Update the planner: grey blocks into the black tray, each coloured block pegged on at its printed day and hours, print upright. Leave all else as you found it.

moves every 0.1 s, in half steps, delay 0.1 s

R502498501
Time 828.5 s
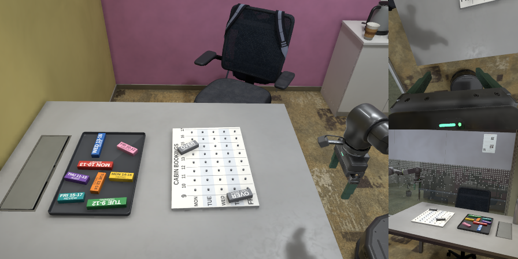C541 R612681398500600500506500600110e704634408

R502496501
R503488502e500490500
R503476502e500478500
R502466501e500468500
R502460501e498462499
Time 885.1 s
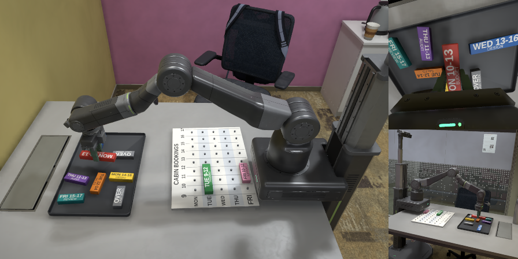C541 R414715460500600500520500598031e493605444

R623498492500552500500
R626500492501554498500
R627500490500554497500
R627498490500552497500
R626498492501552498500
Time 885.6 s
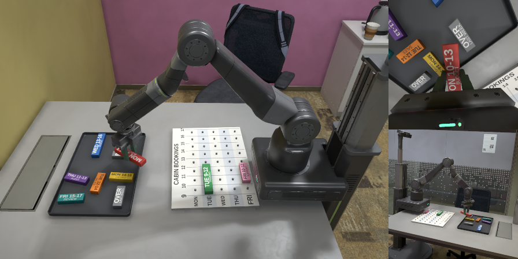C541 R448714458500600500565500576031e508584442

R624500491500552500500
R626500492498552499500
R626498492498554499500
R623498492501554498500
R619502491501550498500
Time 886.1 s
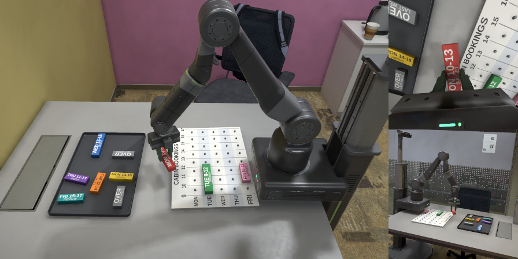C541 R482714456499600500594501534031e522572441

R603514492500542500500
R582528494500534500500
R548538496498520499500
R520542500498508499500
R506530502
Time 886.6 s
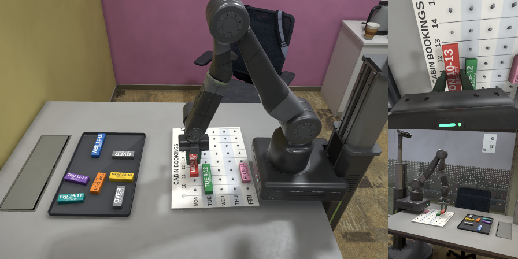C541 R503721454500600499600500504031e519574439

R503514500
R501504498
hold
hold
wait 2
R502502501
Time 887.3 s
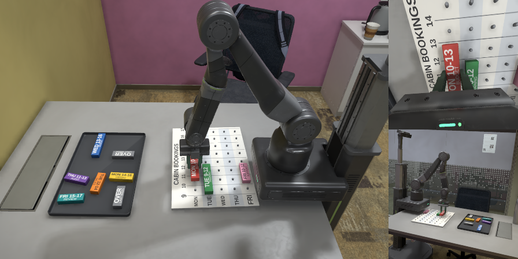C541 R504725454500600499600500504031e517576439

R502506501
R502510501
R500510500
R500510500
R502510501
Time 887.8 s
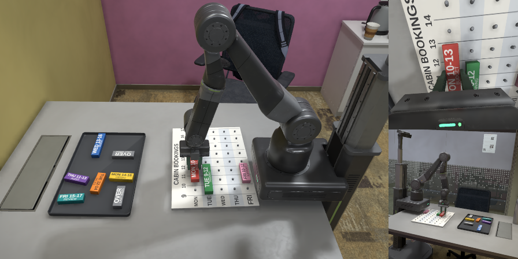C541 R503727454500600499600500504031e514578439

R502510501
R503510500
R503510500
R502512501
R500512500
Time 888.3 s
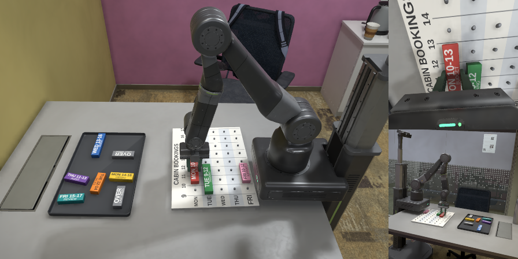C541 R503730454500600499600500504031e512580439

hold
hold
R502502501
R502500501502500501511
hold
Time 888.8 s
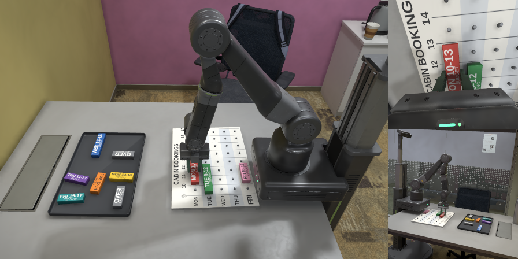C541 R503730454500600499600500504031e512581439

hold
hold
hold
hold
hold
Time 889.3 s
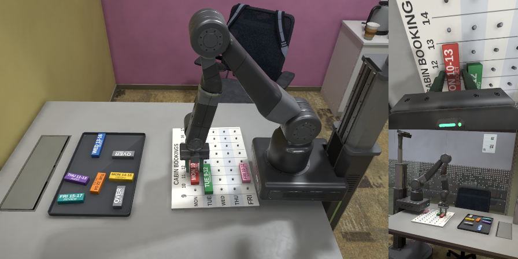C541 R503730454500600500600500504042e512581439

R503498500500500500500
R503496500
R500486500
R500470500
R497448500500496500500
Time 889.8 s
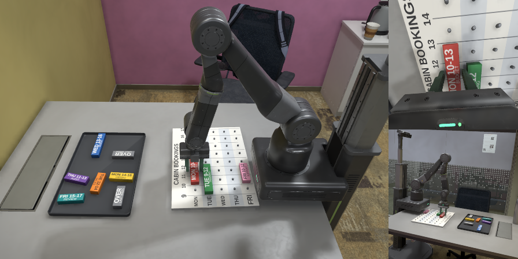C541 R503727454500600500600500504042e515578439

R486434499500490500500
R449448495500470500500
R413470490500448500506
R388488489500436500500
R380496487500430500500
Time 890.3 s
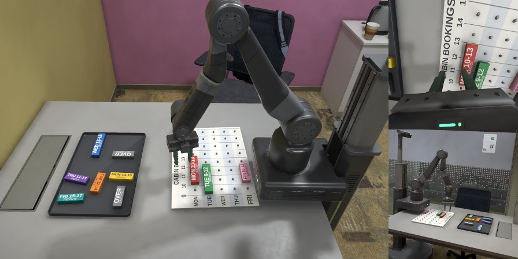C541 R486716453500600500592500538042e521573439

R378500486500428500500
R378500486500428500500
R380498487499428502500
R381498486499430502500
R384498488499432502500
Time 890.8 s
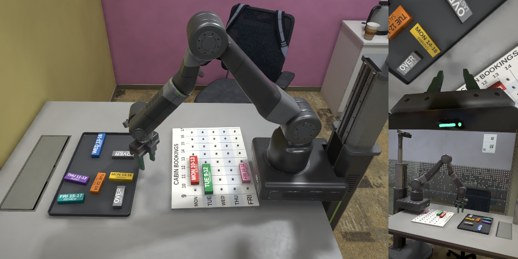C541 R452716449501600500547500588048e508585437

R391502489500434503500
R417510491500450503500
R446518492500468500500
R474516498500484500500
R493512500
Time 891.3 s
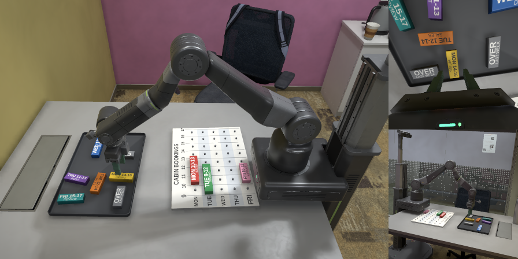C541 R432719447501600500508500600048e498597436

R502504501
R502500501499500502500
R502498501
hold
R503500500
R503510500
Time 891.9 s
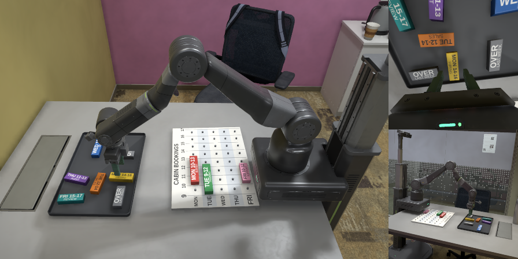C541 R432720447500600499508501600048e498598436

R506522499
R506536499
R503542500502498501500
R502538501
R502530501500500500500
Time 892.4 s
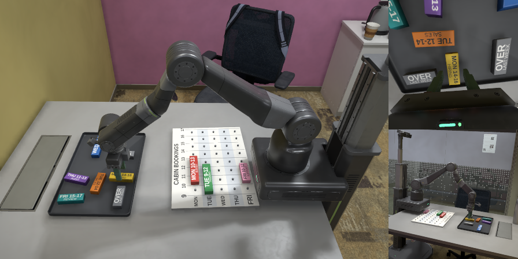C541 R432729447500600500507500600048e495603435

R502518501
R503510500500500500473
R501504498
hold
R502500501
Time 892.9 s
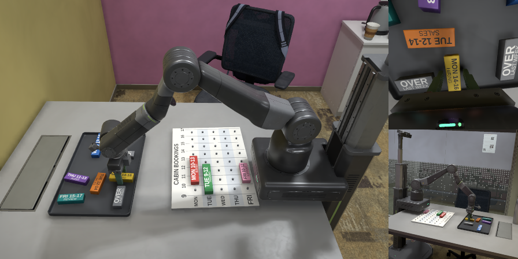C541 R432733447500600500507500600031e494606435

hold
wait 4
R500486500
R502468501
R504446501
R511432506500494500500
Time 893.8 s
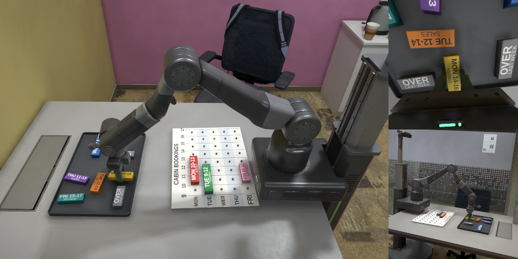C541 R432728447500600500507500600031e496601436

R532430521500478500500
R557442540500462500500
R578466556500448500500
R593488567498436499500
R599498571498432499500
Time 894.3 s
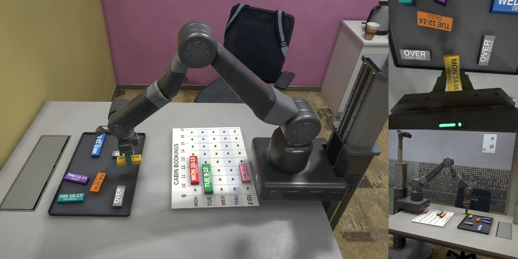C541 R446715457500600500474500597031e507586443

R602498571500430500500
R602498571502430501500
R602498571503430500500
R602500571501430498500
R600500570500430500500
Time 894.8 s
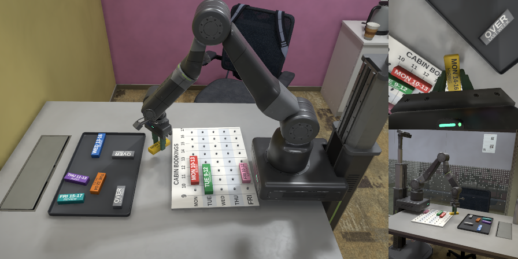C541 R474714477500600500420500560031e518576455

R600498570500432500500
R597500567501434498500
R581514558501442498500
R562530544500456500500
R536542525500474500500
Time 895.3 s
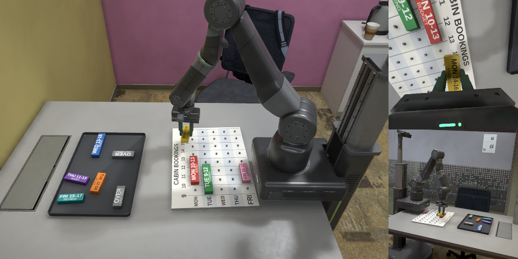C541 R499717494500600499400500505031e524574469

R516542509503488500500
R506530499
R501514498
hold
hold
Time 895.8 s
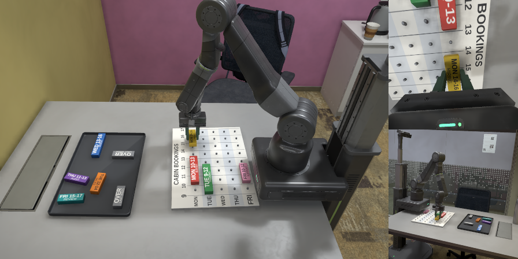C541 R502725497500600500400500496031e519579472

R501498498
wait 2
R501500498
R502506497
R504508498
R503510500
R503510500
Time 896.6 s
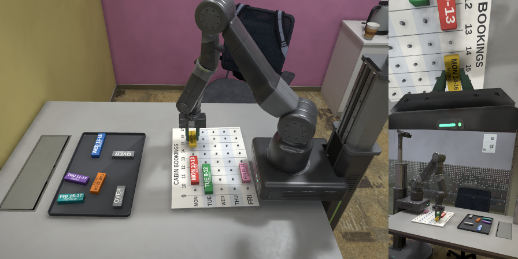C541 R502727497500600500400500496031e518580472

R501510498
R501508498
R501508498
R501508498
R501512498
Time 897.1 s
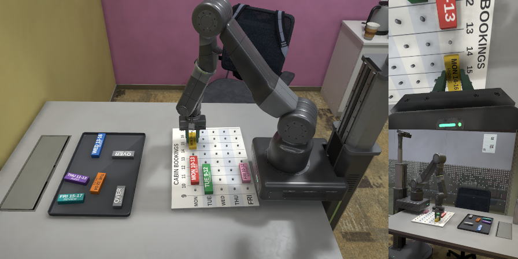C541 R502729497500600500400500496031e516582473

R501510498
R501506498
hold
hold
R501502498
R501500498497500500511
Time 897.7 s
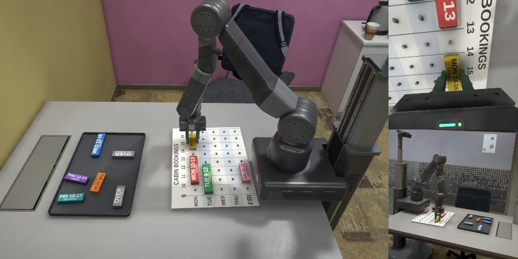C541 R502730497500600501400500496031e515583473

hold
hold
hold
R502496497
R502484497
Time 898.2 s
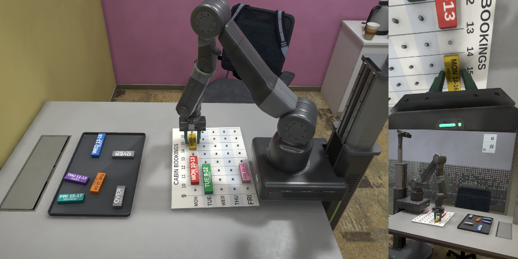C541 R502730497500600499400500496042e516583473

R501470498
R500450497
R490436493
R462446474500502500500
R432466454501504498506
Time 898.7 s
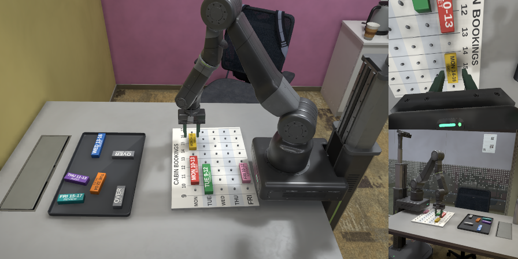C541 R498718494500600499400500497042e523574467

R413484443501504498500
R404494438500506500500
R401500436499506502500
R401500436499506502500
R401498436
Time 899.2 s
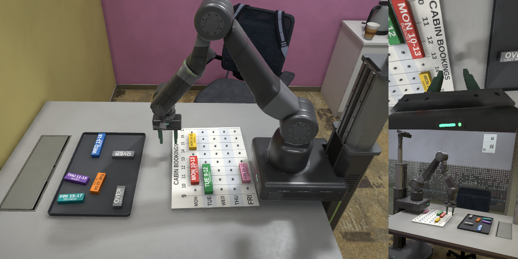C541 R471716477501600500400501502048e515579454

R401498436499504502500
R401500436500506500500
R401498436500506500500
R401498436500506503500
R402498437
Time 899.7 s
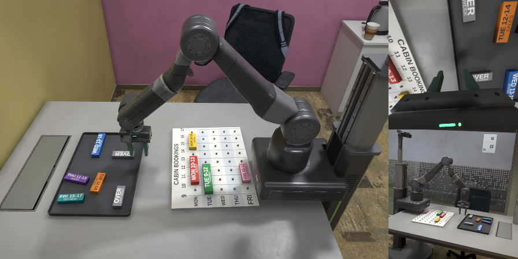C541 R443716460500600500400500507048e504589443

R402498437499504502500
R402498437500506500500
R405500439500506500500
R412502444499504502500
R434510458
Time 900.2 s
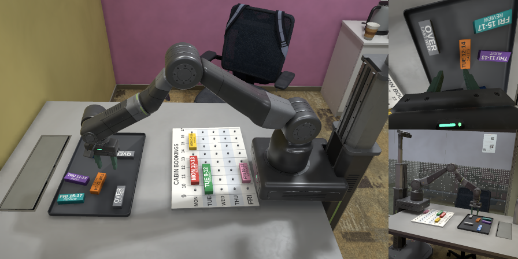C541 R416716443501600500401501512048e493606434

R459518474499502502500
R481516488
R495510496
hold
hold
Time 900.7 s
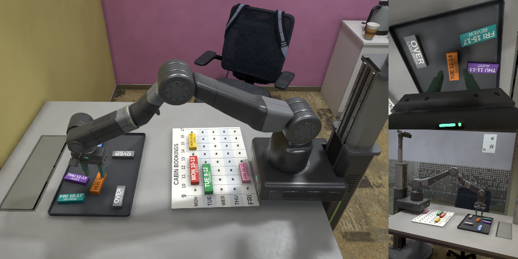C541 R411720439500600500401500513048e490614432

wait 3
R503500502
hold
R502498501
hold
R502498501
R502500501
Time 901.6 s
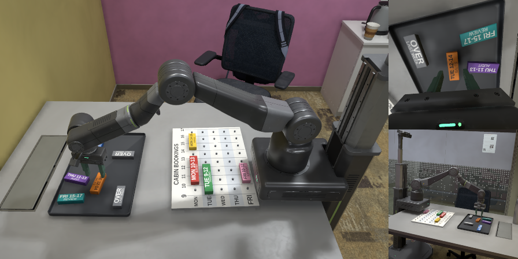C541 R411720439500600500401500513048e490614432

R502510501
R502522501
R502534501
R502540501
R502540501
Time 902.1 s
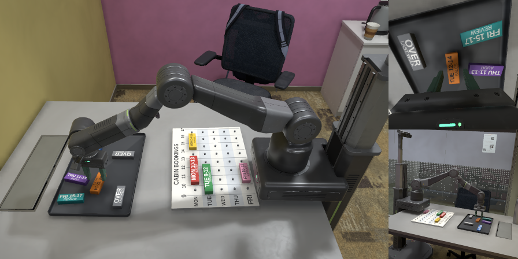C541 R411727439500600500401500513048e488618432

R502532501
R502520501
R502508501500500500473
R502502501
hold
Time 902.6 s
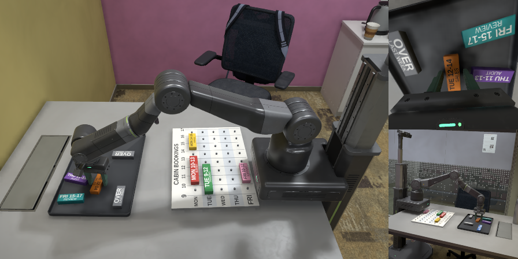C541 R411733440501600500401501513035e487622432

hold
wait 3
R503484500
R503466500
R504444501502502501500
R512430504500508500500
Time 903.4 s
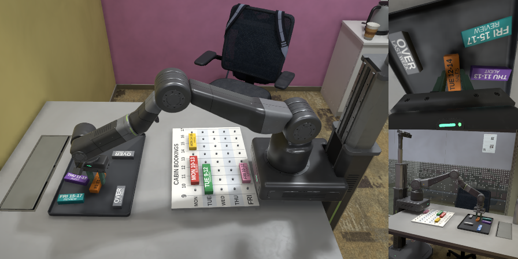C541 R411728440500600500401500513031e489617432

R540430513500532500500
R570444523500556500500
R593468529500574500500
R605488533500584500500
R611498535500590497500
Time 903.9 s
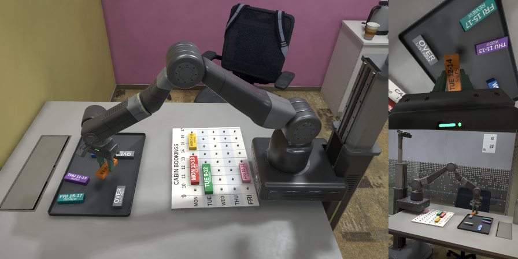C541 R427714445499600500418499557031e500595435

R612498537500592497500
R614500535501592498500
R614498535500590500500
R612498537500590500500
R611498535501592498500
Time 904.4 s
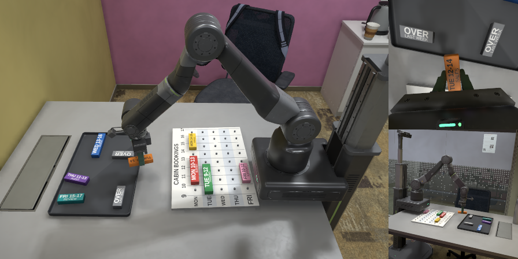C541 R458714455499600500490500600031e513580441

R612500534501592498500
R612498534500592500500
R611498535500592500500
R612498537500592497500
R612500534500590497500
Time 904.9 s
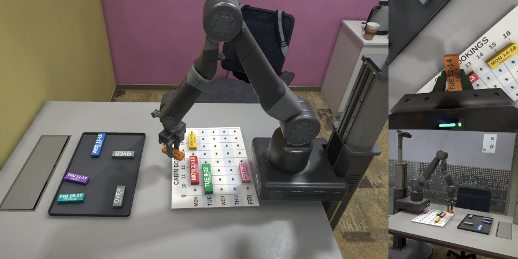C541 R489714465500600500571500571031e523571447

R608502533500588500500
R596512529500578500500
R578526523501562498500
R546538515501538498500
R521544506500516500500
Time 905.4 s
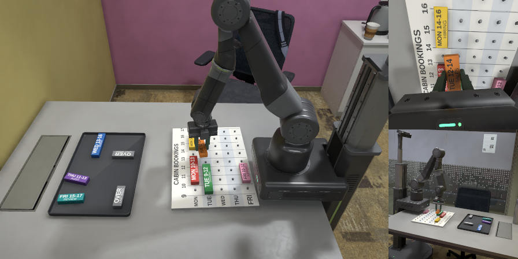C541 R514719472500600500600500507031e524571455

R504532501
R500516500
hold
R501500498
hold
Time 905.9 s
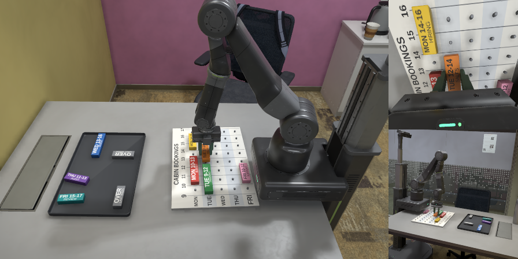C541 R515725473500600499600500504031e519575456

hold
hold
hold
hold
R501500498
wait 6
R501502498
R503506500500502500500
R503508500
R501508498
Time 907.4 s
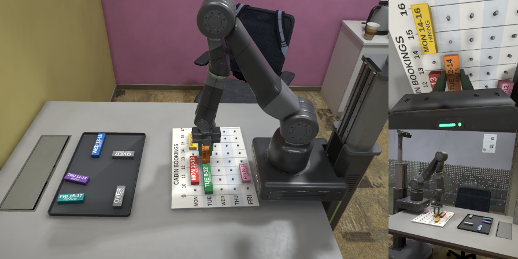C541 R515726473500600499600500503031e517577456

R501510498
R501510498
R503510500
R503510500
R501510498
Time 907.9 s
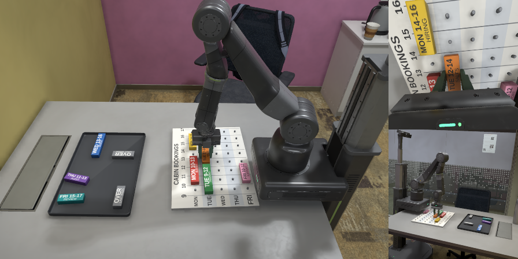C541 R515729473500600499600500503031e514579456

R501510498
R503510500500500500500
hold
hold
R501502498
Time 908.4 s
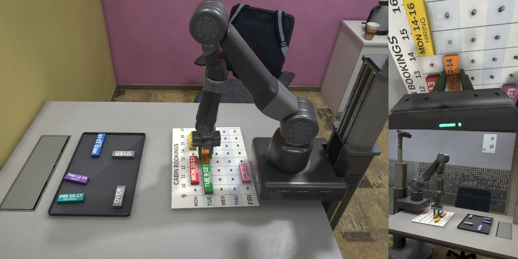C541 R515730473500600500600500503031e513580456

R501500498498500499511
hold
R501500498500500500500
hold
hold
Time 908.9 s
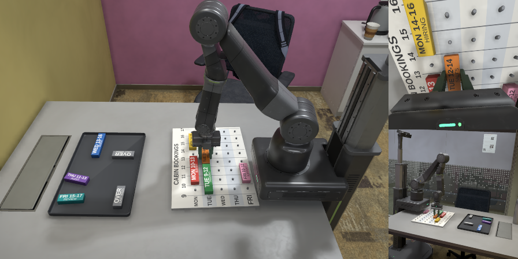C541 R515730473500600500600500503034e513581456

hold
R503496500
R503484500
R500468500
R494446501
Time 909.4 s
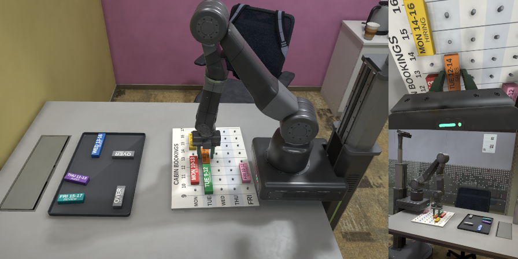C541 R515728472500600500600500503042e516577456

R482432504
R446446509
R406472515500502500506
R384492518
R377498521
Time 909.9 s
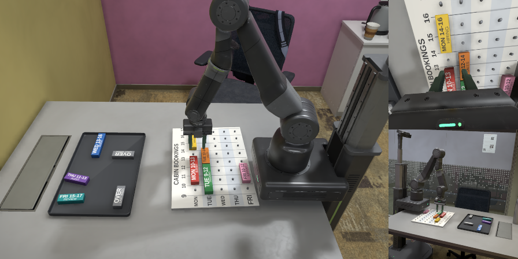C541 R500716475500600500600500502042e523571454

R377500521
R377500521500502500500
R376500522
R376498522
R377498521
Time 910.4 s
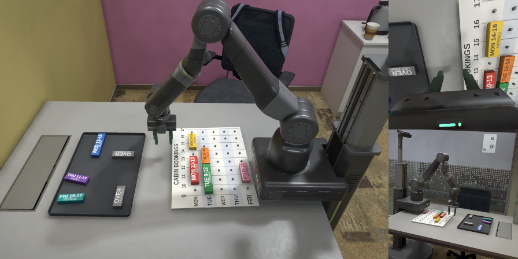C541 R465716481501600500600499501048e511583457

R377498521500502503500
R377498521
R377498521
R376500522
R377498521
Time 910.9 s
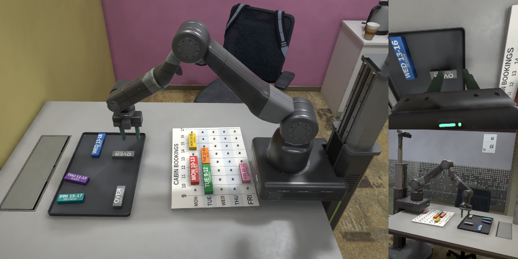C541 R431716487501600500600499500048e496603459

R386498519502502501500
R394498518
R412506514
R434514511
R464516505
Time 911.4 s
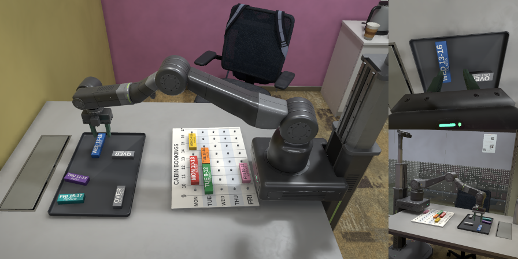C541 R402717492501600500600499499048e484634461

R486512502
R498504499499500502500
hold
hold
R502510501
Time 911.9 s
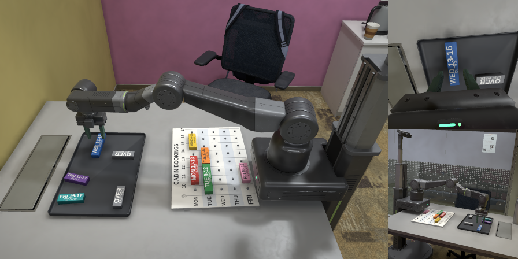C541 R399720493500600500600500499048e483639461

R502522501
R502536501
R500540500
R503540500
R503530500
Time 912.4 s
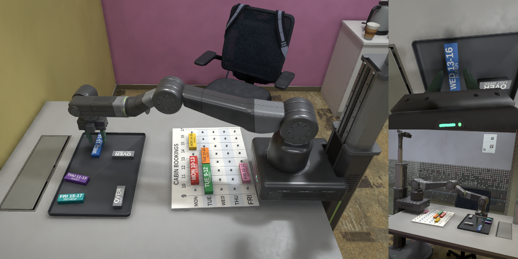C541 R399729493500600500600500499048e483647462

R503518500
R501508498502500501473
R501502498
R504500498500500500500
R503500500
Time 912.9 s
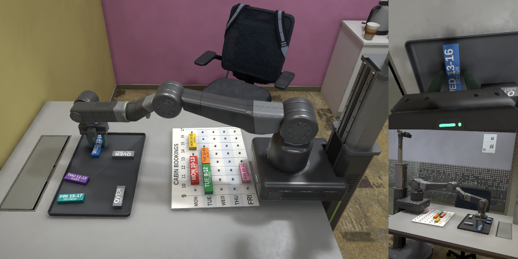C541 R398733493500600500600500499048e482649462

hold
hold
hold
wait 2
R504486498
R504468498
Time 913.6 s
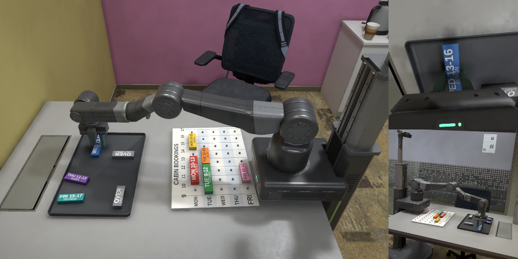C541 R399732493500600500600500499031e482648462

R506442499
R513428500
R537432498
R564444498
R591462498
